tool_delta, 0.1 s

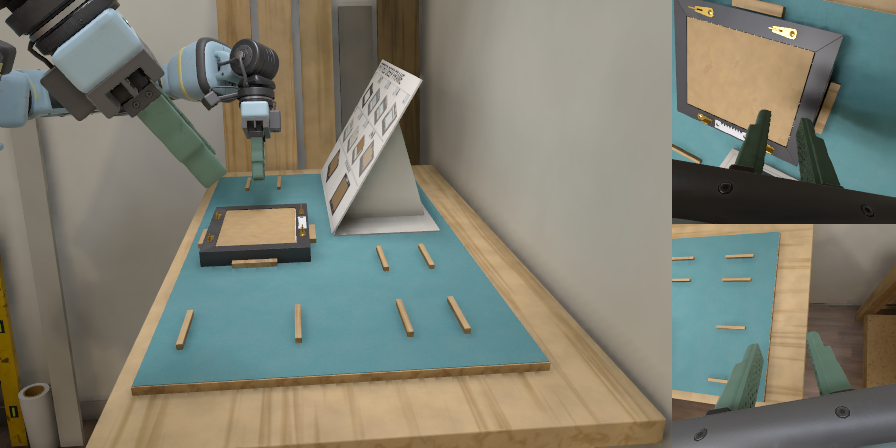R -106 105 442, 53 82 24, 34 5 -94, 42. L -149 279 1045, 2 93 -37, -8 37 93, 26. Base. Camera 384, -1 34 94, 100 2 0

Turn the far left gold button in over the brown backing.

R500500500 L496497496497500489500 B500500500
